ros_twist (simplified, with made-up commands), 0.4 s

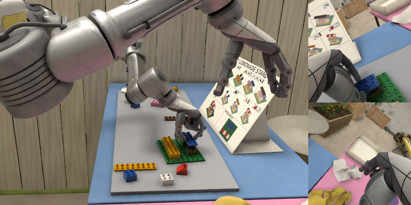R 690 -400 350, 0 0 -100, 100 0 0, 104, tips 9 -10 133, 25 112 135, 7 113 135, -11 113 131. L 658 -39 61, 8 -14 -99, -99 -12 -6, 13, tips 16 -30 123, 18 -70 124, 7 -48 68, -11 -47 61. Base. Camera 447 -998 538, 9 94 -34, 100 -8 2

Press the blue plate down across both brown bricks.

right_twist: {linear: {x: 0.000, y: 0.000, z: 0.000}, angular: {x: 0.00, y: 0.00, z: 0.00}}
right_gripper: {position: 0.104}
right_thumb: {thumb_x: 0.000, thumb_y: 0.000, thumb_z: 0.000}
right_index: {index_x: 0.000, index_y: 0.000, index_z: 0.000}
right_middle: {middle_x: 0.000, middle_y: 0.000, middle_z: 0.000}
right_ring: {ring_x: 0.000, ring_y: 0.000, ring_z: 0.000}
left_twist: {linear: {x: 0.003, y: 0.000, z: -0.023}, angular: {x: 0.07, y: 0.02, z: 0.07}}
left_gripper: {position: 0.000}
left_thumb: {thumb_x: 0.000, thumb_y: 0.000, thumb_z: 0.000}
left_index: {index_x: 0.000, index_y: 0.000, index_z: 0.000}
left_middle: {middle_x: 0.000, middle_y: 0.000, middle_z: 0.000}
left_ring: {ring_x: 0.000, ring_y: 0.000, ring_z: 0.000}
cmd_vel: {linear: {x: 0.000, y: 0.000}, angular: {z: 0.000}}
